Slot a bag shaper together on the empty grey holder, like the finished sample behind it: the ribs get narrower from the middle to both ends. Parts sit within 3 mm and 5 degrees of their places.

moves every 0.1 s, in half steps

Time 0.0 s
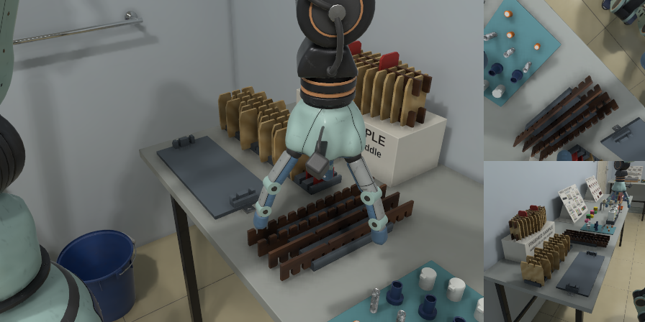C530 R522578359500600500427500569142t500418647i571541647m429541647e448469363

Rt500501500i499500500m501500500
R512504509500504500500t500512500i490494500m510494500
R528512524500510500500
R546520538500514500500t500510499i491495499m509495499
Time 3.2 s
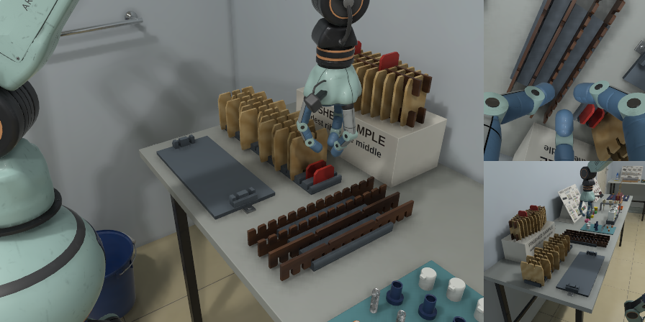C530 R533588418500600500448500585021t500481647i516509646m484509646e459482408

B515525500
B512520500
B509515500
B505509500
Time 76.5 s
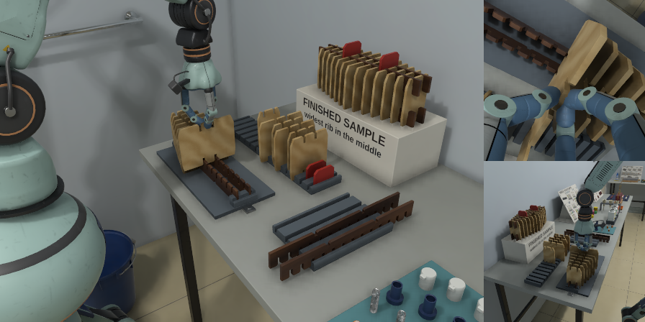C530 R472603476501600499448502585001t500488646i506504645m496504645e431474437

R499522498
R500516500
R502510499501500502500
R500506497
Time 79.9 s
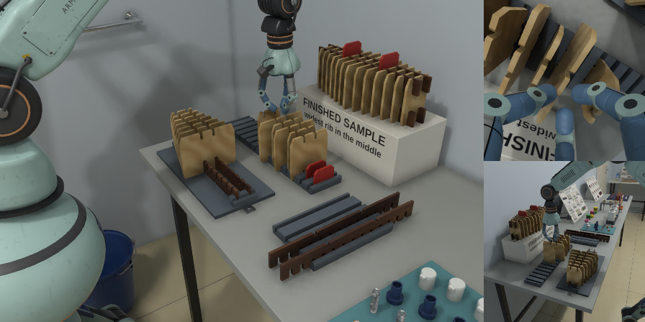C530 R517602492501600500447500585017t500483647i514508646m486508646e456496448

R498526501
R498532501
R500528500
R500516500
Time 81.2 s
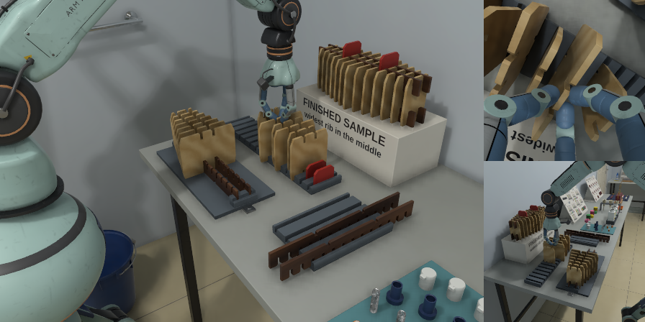C530 R517608492501600500447500585008t500486647i511507647m492506648e457499449

Rt500506497i493496497m506495496
Rt500515493i483490490m514490489
Rt500522488i475486483m521486482
R500494500t500522487i477486482m521485481
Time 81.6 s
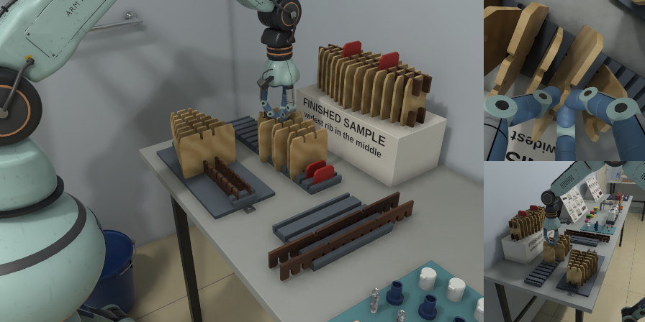C530 R517608492501600500447500585001t500488646i506505645m495505646e458499449

R499470498m523485480
R495440496
R483416490m522485481
R471406481
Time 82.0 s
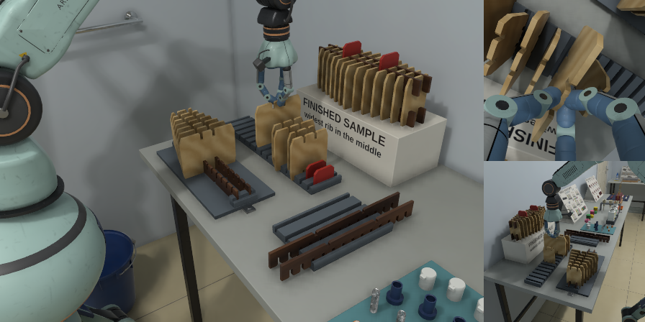C530 R514594491501600500447500585001t500488646i506505645m495505645e453492446

R463404477
R454408474
R436428467497500500500
R420452459
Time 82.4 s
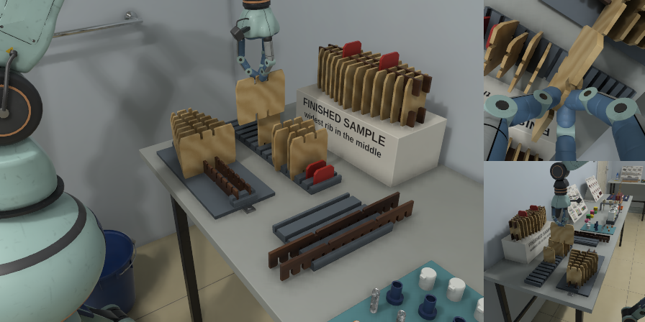C530 R505578485502600500447501585001t500488646i506505645m495505645e441479438

R411474456
R407494454
R411520456497500500500
R418542459
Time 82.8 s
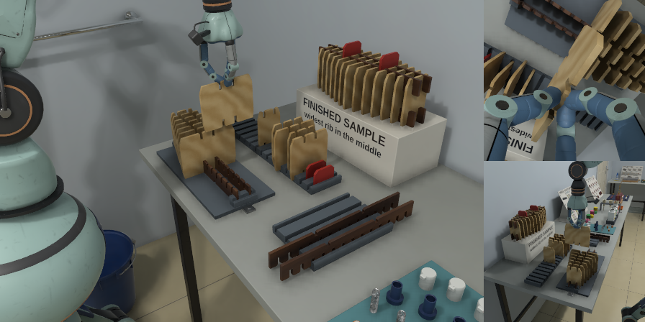C530 R483578475503600499447502585001t500489646i506505645m495505645e426469429

R439568471
R463586480
R481578487
R487558492
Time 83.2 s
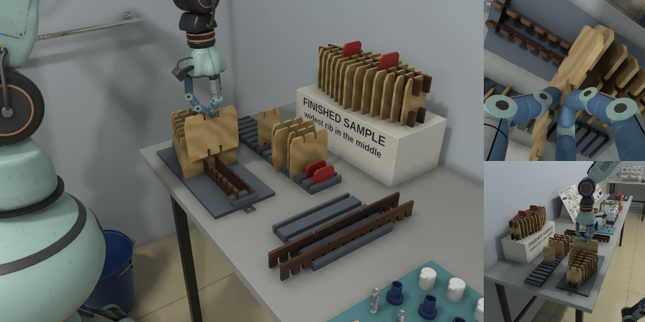C530 R476593471502600498447503585001t500489646i506505645m495505645e427470430

R492528496
R496508498
R500500500
hold
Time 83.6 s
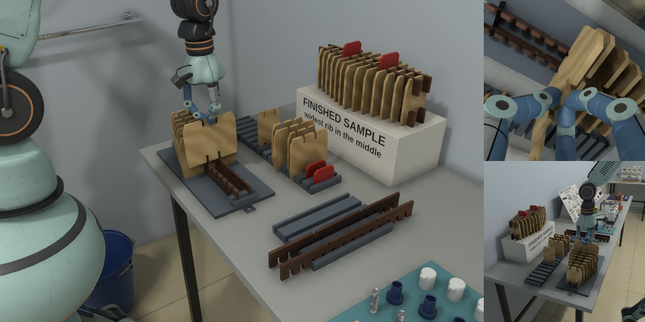C530 R475597470502600498447502585001t500489646i506505645m495505645e429471432

hold
hold
R501514502500500503500
R501526502
R501530502
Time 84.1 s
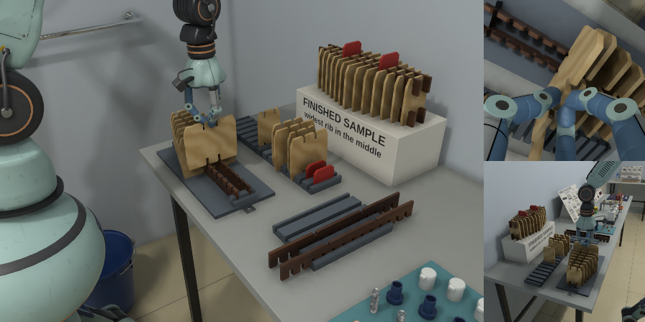C530 R475599471501600498447502585001t500489646i506505645m495505645e431472434

R500528500
R500524500500498500500
R499520498
R500516500
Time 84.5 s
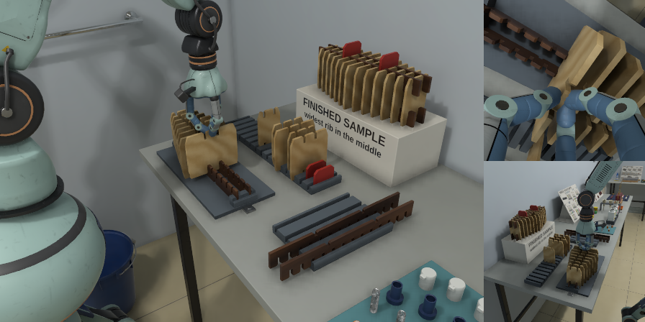C530 R475605471501600498447502585001t500489646i506505645m495505645e434475436

R502512499
hold
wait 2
Rt500511494i488493492m512492491
R500500500t500500499i499500500m501500500
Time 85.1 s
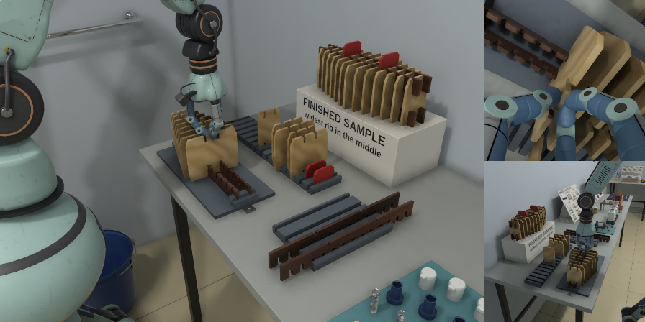C530 R475607470501600498447502585001t500488646i506505645m495505646e435475437

Rt500498500i502501500m498501500
Rt500496500i504502500m497502500
hold
Rm498501500
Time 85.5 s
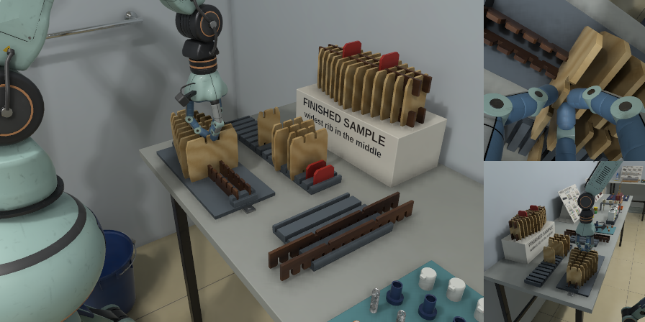C530 R475607470501600498447502585009t500484646i509507645m492506646e435475437

Rt500501500i502501501m495502500
Rt500501500i503501501m495502500
R500484500t500500501i503501501
R503458500t500499500i503500501m497500501
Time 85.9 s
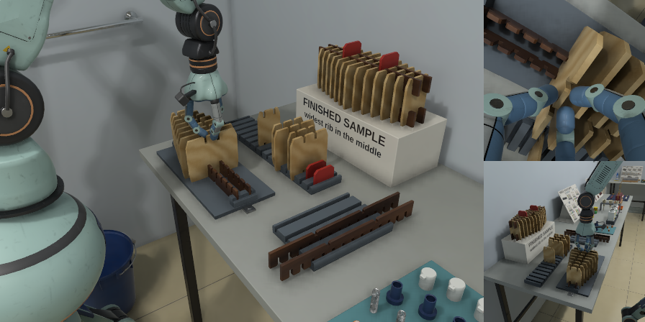C530 R475606471501600498447502585014t500484647i512508646m488508646e434475436

R526454505501500502500i502500501
R564474513
R591494520500502500500
R600504521
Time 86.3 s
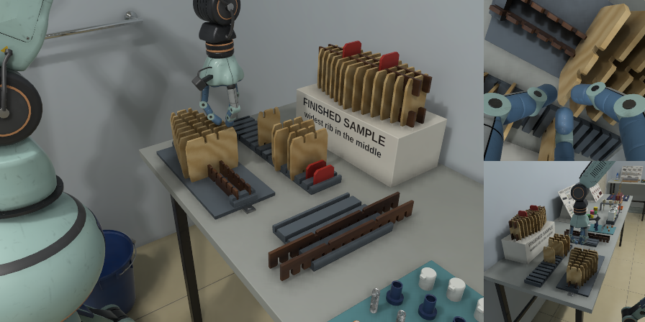C530 R487599473500600499447501585016t500484646i514508647m486508647e437476436

R600506521502500499500
R599508519
R599508519502500499500
R599508519
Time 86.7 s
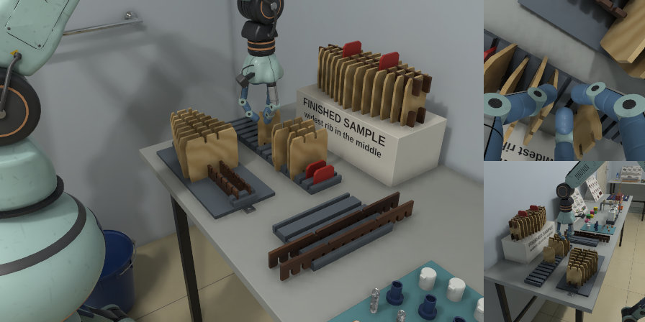C530 R509601477500600499447500585017t500483646i514508647m486508647e450486440

R587506518
R568504515
R542502509
R517502503
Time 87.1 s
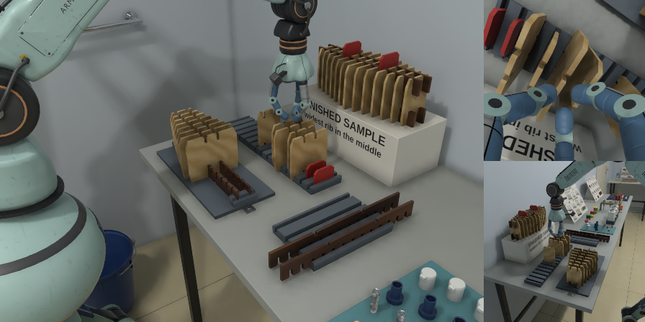C530 R524602480500600500447500585017t500483646i514508647m486508647e459495443

R503500500502502499500
hold
hold
R500514500
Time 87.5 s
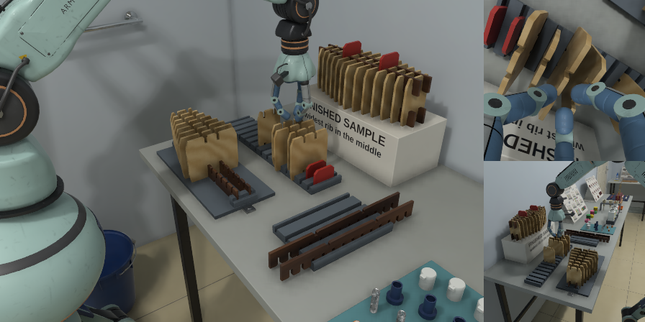C530 R524602480500600500448500585017t500483646i514508647m486508647e459495443

R500528500
R500532500
R498528501
R498516501
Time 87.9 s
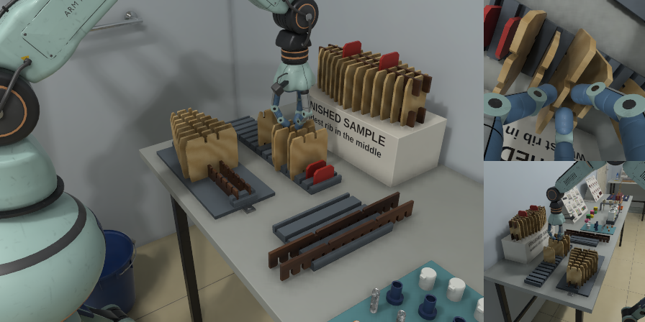C530 R524607480500600500448500585017t500483646i514508647m486508647e461498444

R500506500
hold
hold
Rt500505500i496497500m505497500
hold
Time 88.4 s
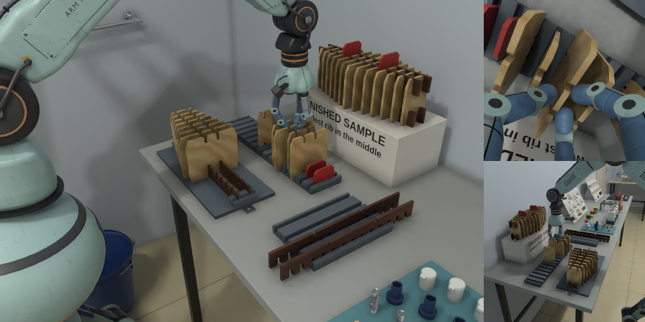C530 R524609480500600500448500585016t500484646i514508647m486508647e461498444

Rt500505500i495497500m505497500
Rt500499500i499500500m505497500
Rm506496499
Rt500500499m506496499
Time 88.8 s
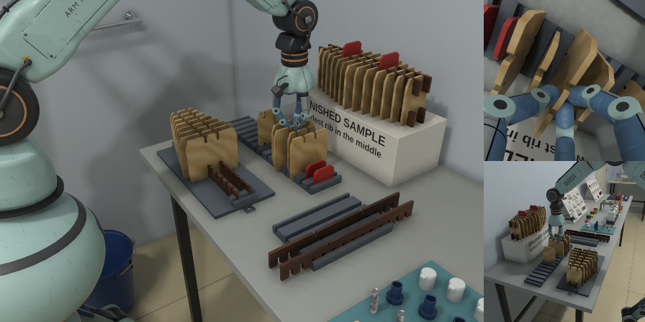C530 R524608480500600500448500585008t500485647i510506647m492505648e461498444

Rt500510496i489493494m510494494
Rt500519491i480488487m517489487
R500494500t500524486i474485480m523485479
R497468500t500522487m522485480
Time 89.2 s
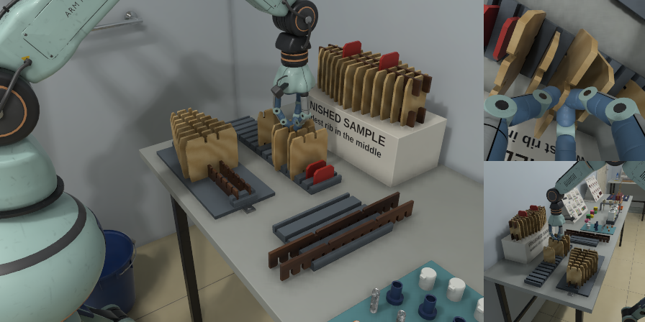C530 R524608480500600500448500585001t500488646i506505645m496504646e461498444

R495438496m522484480
R482416489m523485480
R470404482
R461400477
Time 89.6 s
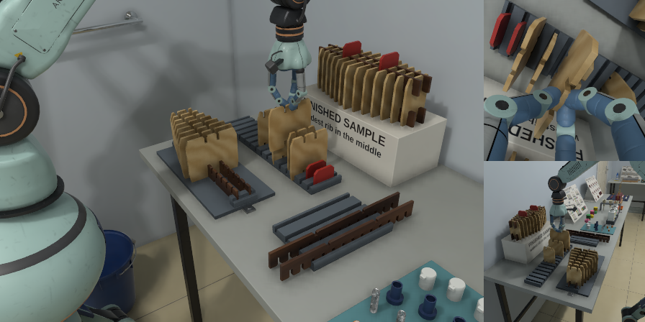C530 R521591478501600501448500585001t500488646i506505645m496504646e453488440

R452408476497500500500
R432430475
R411454476
R399476477
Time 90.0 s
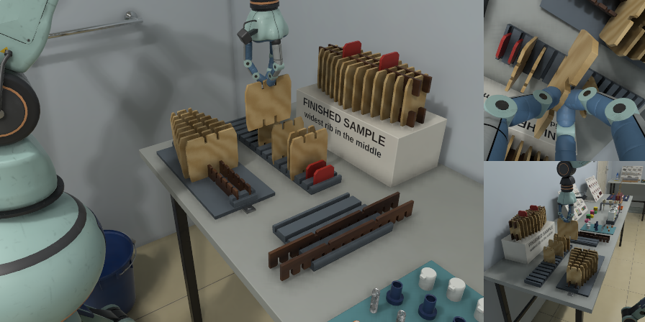C530 R506576473502600500448501585001t500488646i506505645m496504646e438475432

R396496477498500501500
R399518477497500500500
R409540477
R433568483
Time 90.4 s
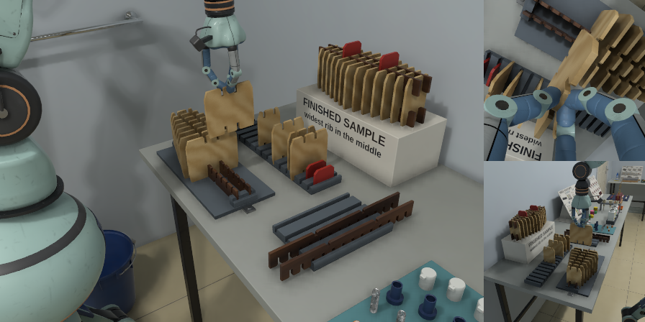C530 R487578469503600499448503585001t500488646i506505645m496504646e425468426

R458586486
R477580489
R487558492
R494530495
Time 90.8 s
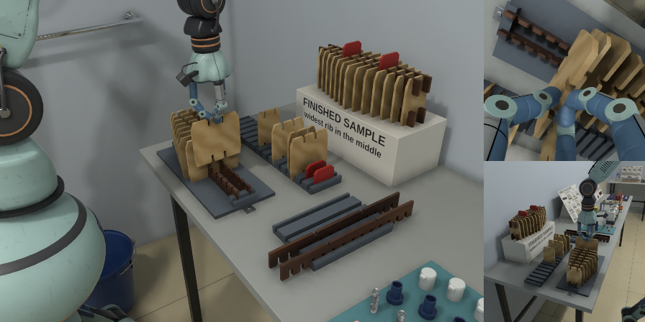C530 R478596466502600498448503585001t500488646i506505645m496504646e429471430

R496510498
hold
hold
R503512500
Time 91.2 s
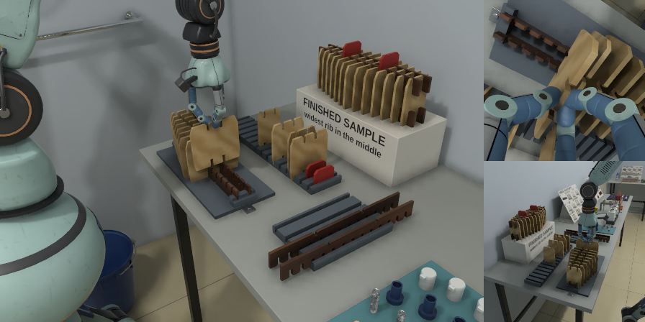C530 R478597465502600498448502585001t500488646i506505645m496504646e429471430

R503526500500498503500
R500530500
R500528500
R500524500
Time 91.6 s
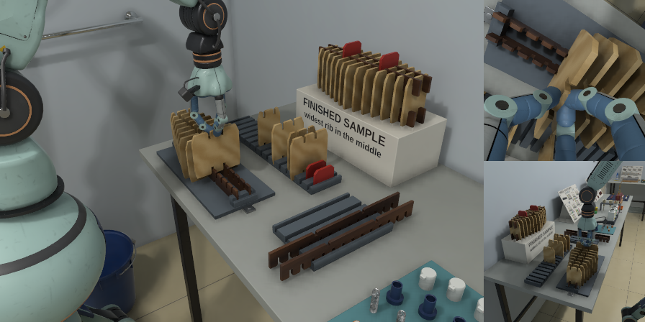C530 R478603466501600498447502585001t500488646i506505645m496504646e433473433

R500520500
R500516500
R502512499
hold
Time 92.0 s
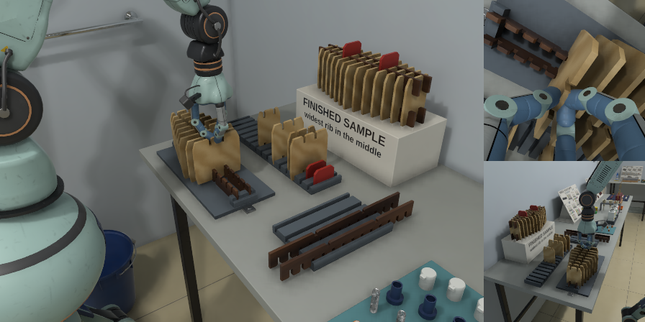C530 R478607466501600498447502585001t500488646i506505645m496504646e436475435

hold
R499500498
hold
R500500500t500516491i482489487m518488486
Rt500506497i494496496m507496496
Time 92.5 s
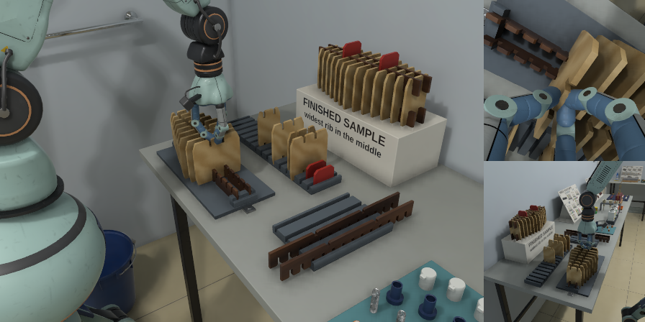C530 R478607465501600498447502585001t500488646i506505645m495504646e436475435

Rt500499500i501500500m499500500
Rt500497500i503501500m498501500
Rt500496500i504502500m496502500
hold
